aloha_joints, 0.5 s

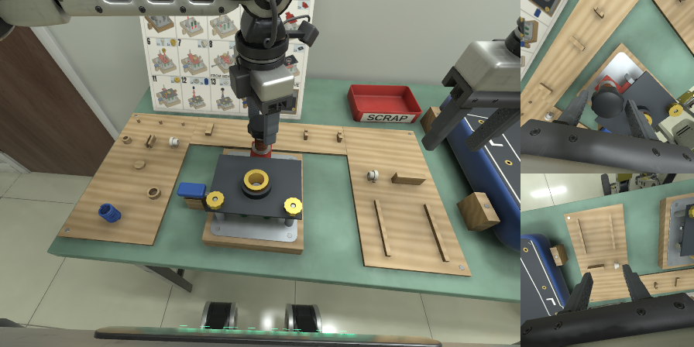R joints 103 68 -87 126 -77 100 -121, 338 -259 200, 0 0 -100, 0 100 0, 50. L joints 99 16 -96 93 -81 86 -168, 423 9 143, 0 0 -100, -91 -42 0, 62. Torso joints 378. Base. Head 2 55. Camera 112 2 433, 57 2 -82, 3 -100 0
[1.736, 0.274, -1.682, 1.627, -1.412, 1.497, -2.939, 0.57, 1.803, 1.192, -1.510, 2.196, -1.338, 1.742, -2.116, 0.46, 0.378, 0.000, 0.000, 0.000, 0.028, 0.960]

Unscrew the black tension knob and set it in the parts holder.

[1.643, 0.279, -1.575, 1.624, -1.498, 1.582, -2.185, 0.36, 1.800, 1.192, -1.513, 2.196, -1.342, 1.739, -2.117, 0.46, 0.380, 0.000, 0.000, 0.000, 0.030, 0.958]
